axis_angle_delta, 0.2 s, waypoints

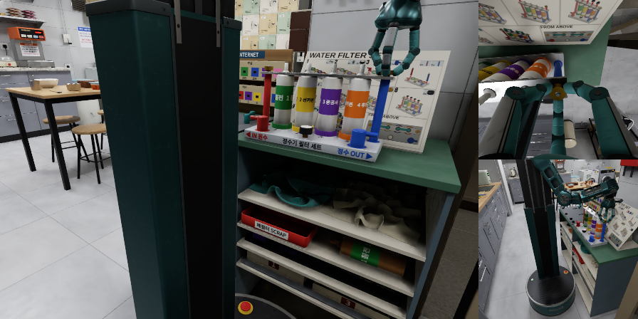R 156 432 973, 0 -1 -100, 84 -54 0, 21, tips 0 -19 152, 16 9 152, -16 9 152. Base. Camera 241 -335 983, -53 78 -35, 82 57 2

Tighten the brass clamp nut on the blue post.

position: -0.1 -0.1 0.1; rotation: 0.01 0.00 -1.00 53.2; gripper: 0.8; thumb: 0.0 0.0 -0.1; index: 0.1 0.0 0.1; middle: -0.1 0.0 0.0
base: 0.0 0.0 0.0
